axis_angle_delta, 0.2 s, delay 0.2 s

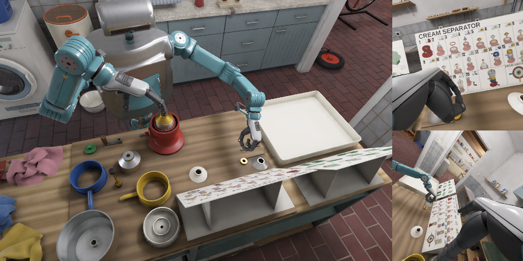R 558 -121 1274, 11 13 -99, 64 75 17, 96, tips 15 -12 123, 21 106 124, 4 106 125. L 668 249 935, 0 -50 -87, -100 -1 0, 0, tips 18 -37 107, 19 -51 108, 7 -43 74. Base. Camera 1018 -246 1767, -51 35 -79, 52 85 4

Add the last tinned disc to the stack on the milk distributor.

right position: 0.0 0.0 0.0; thumb: 0.0 0.0 0.0; index: 0.0 0.0 0.0
left position: 1.0 1.8 2.5; rotation: -0.01 -0.01 1.00 2.5; gripper: 1.0; thumb: 0.0 1.0 0.0; index: -0.2 -1.6 -0.1; middle: 0.0 0.0 0.0
base: 0.0 0.0 0.0
